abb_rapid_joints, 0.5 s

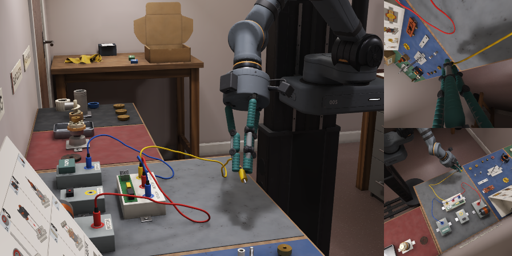R joints 0 73 34 107 54 36 -47, 488 -408 128, 55 -21 -81, -83 -9 -54, 16. Torso joints 780. Base. Camera 1368 -727 487, -93 22 -29, 23 97 -1
MoveAbsJ [0.1,72.5,33.6,107.2,54.1,36.1,-47.2], vmax, fine, tool0;
g_MoveTo 16.3;
Set_torso [779.9];
Set_base [0.0,0.0,0.0];

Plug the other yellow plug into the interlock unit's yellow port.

MoveAbsJ [17.3,51.5,31.9,93.0,12.5,43.1,-22.6], vmax, fine, tool0;
g_MoveTo 0.0;
Set_base [-0.1,0.0,0.0];
